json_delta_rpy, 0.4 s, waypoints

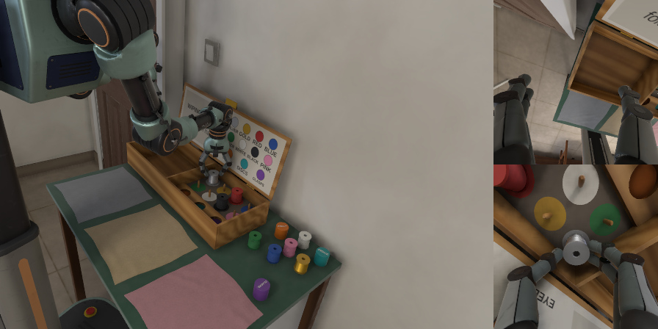R 531 -170 91, 0 0 -100, -57 82 0, 37, tips 0 -28 146, 12 26 146, -12 26 147. L 559 189 258, 0 0 -100, 0 -100 0, 126, tips 0 75 145, 12 -74 147, -12 -74 147. Base. Camera -342 -724 736, 78 38 -50, 50 -86 13

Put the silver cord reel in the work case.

{"right": {"position": {"x": 0.2, "y": -0.1, "z": 1.7}, "rotation": {"roll": 0.1, "pitch": 0.0, "yaw": 0.0}, "grip": 0.35, "thumb": {"thumb_x": 0.0, "thumb_y": -2.6, "thumb_z": -1.0}, "index": {"index_x": 0.0, "index_y": 1.8, "index_z": 0.0}, "middle": {"middle_x": 0.0, "middle_y": 5.7, "middle_z": -0.4}}, "left": {"position": {"x": 0.1, "y": 0.2, "z": -0.1}}, "base": {"forward": -0.1, "left": 0.0, "turn_left": 0.0}}
